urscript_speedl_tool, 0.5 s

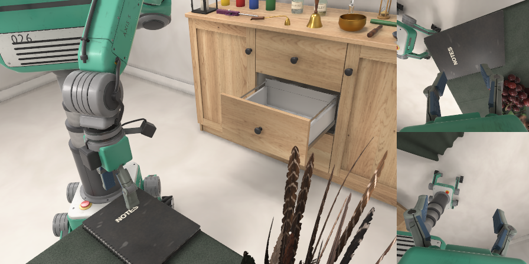R -625 278 734, 0 100 0, -100 0 -2, 116. L -190 464 531, 0 100 0, 69 0 -72, 70. Base. Camera 1314, -4 53 84, 100 8 0

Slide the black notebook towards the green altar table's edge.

speedl(in_tool([0.000, -0.001, 0.000, 0.00, 0.00, 0.00]), a=5) # right
rq_move(0) # right
speedl(in_tool([0.003, 0.036, 0.048, 0.00, -0.01, 0.48]), a=5) # left
rq_move(102) # left
set_base([0.000, 0.000, 0.000])
